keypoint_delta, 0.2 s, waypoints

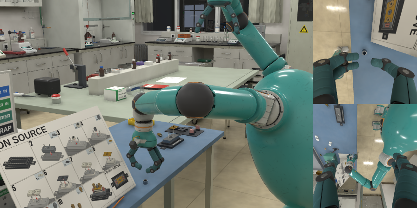R 222 60 1358, -10 97 -24, 93 1 -37, 126, tips 0 -75 146, 12 74 147, -12 74 147. L -45 518 1138, 0 100 0, -87 0 50, 24, tips 0 21 129, 12 -20 130, -12 -20 131. Base. Camera 567, 0 24 97, 100 1 0

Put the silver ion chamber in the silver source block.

R500500500m500500500 L500499500496501503504501498t500500500i500500500
